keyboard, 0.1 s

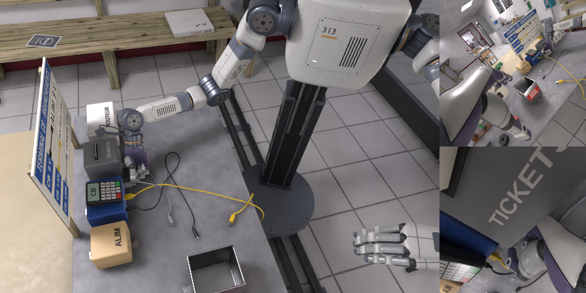R -238 920 569, 18 31 -93, -9 95 29, 0, tips 16 35 107, 19 51 110, 7 45 63, -10 43 56, -22 42 51. L 361 595 243, -30 94 17, 93 33 -15, 96, tips 15 12 123, 21 -106 124, 4 -106 125, -13 -107 122, -28 -104 102. Base. Camera 1774, 4 77 63, 100 -6 0

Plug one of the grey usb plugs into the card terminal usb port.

R> d1
